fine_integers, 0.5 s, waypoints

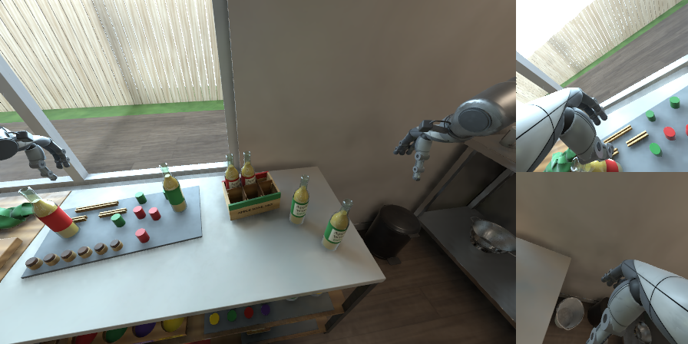R 606 -432 1132, 0 1 -100, 98 -20 -1, 104, tips 9 -10 133, 25 112 135, 7 113 135, -11 113 131. L 596 620 1102, 0 -1 -100, -95 -31 0, 43, tips 14 -21 134, 26 -80 135, 7 -80 136, -11 -43 71. Base. Camera 140 2 1488, 76 1 -65, 1 -100 0
60619,-43214,113248,-24317,-19781,-6,10370,876,-999,13307,2488,11226,13491,651,11269,13534,-1137,11310,13134,59590,62040,110205,25336,-18471,111,4276,1379,-2136,13391,2605,-8049,13548,671,-8015,13553,-1082,-4319,7133,0,0,0

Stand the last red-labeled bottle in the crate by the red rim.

60611,-43190,113272,-24323,-19780,-3,10370,877,-993,13308,2491,11221,13493,655,11266,13535,-1140,11305,13136,56227,72766,109303,26595,-16764,2,4269,1403,-2084,13396,2609,-8052,13546,651,-8061,13483,-1081,-4318,7142,13,-17,-1
